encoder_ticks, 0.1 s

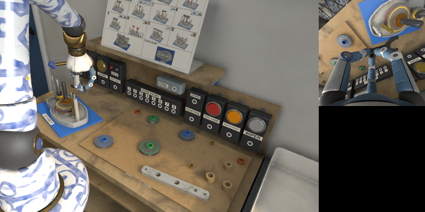R joints -35 15 -7 112 5 46 -3, 438 216 203, 10 9 -99, 88 46 12, 12, tips 0 -13 146, 12 7 146, -12 7 146. Torso joints 581. Base. Camera -122 -467 685, 72 43 -55, 54 -84 7
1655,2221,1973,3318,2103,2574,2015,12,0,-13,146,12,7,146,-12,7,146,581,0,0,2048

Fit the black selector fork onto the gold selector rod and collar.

1633,2241,1993,3288,2106,2581,2027,0,0,0,139,-6,-4,135,5,-3,135,581,0,0,2048
